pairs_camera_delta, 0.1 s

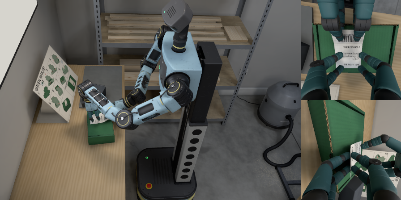R -248 87 1640, -82 49 29, -54 -52 -66, 0, tips 19 -7 130, 19 7 131, -19 8 130, -19 -7 130. L -313 90 1618, 8 69 72, 18 70 -69, 35, tips 18 26 131, 19 -25 131, -19 -25 131, -19 25 131. Base. Camera 1324, 6 -71 -70

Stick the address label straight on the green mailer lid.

R: grip=+1 thumb thumb_x=+0 thumb_y=+1 thumb_z=-1 index index_x=+0 index_y=-1 index_z=+0 middle middle_x=+0 middle_y=-1 middle_z=-1 ring ring_x=+0 ring_y=+1 ring_z=-1 | L: position x=-2 y=+10 z=+18 rotation rx=+0.2 ry=-0.3 rz=+0.2 grip=+1 thumb thumb_x=+0 thumb_y=+0 thumb_z=+0 index index_x=+0 index_y=+0 index_z=+0 middle middle_x=+0 middle_y=-1 middle_z=+0 ring ring_x=+0 ring_y=+0 ring_z=+0 | base forward=+0 left=+0 turn_left=+0.0
